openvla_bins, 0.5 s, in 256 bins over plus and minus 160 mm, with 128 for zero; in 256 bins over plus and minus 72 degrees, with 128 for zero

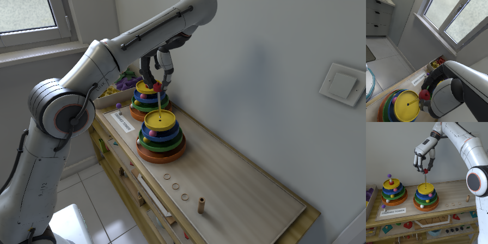R -88 -134 756, -1 79 62, -85 -34 41, 28, tips 21 42 176, 34 90 178, 8 92 178, -15 61 79, -31 60 72. Base. Camera 663, 2 -79 -61

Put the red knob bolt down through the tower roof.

128 140 137 129 128 128 24 129 124 130 129 130 129 129 129 129 128 128 128 128 128 128 128 128 128
